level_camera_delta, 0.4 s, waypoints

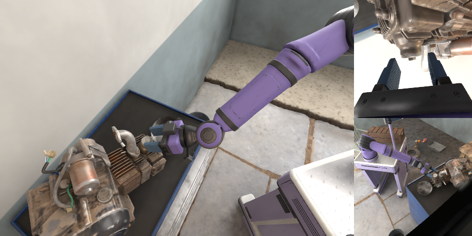R -114 504 242, -96 28 8, -15 -22 -96, 54. Camera 669, -6 84 53, 100 7 0

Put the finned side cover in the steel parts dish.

R546518449480529476517
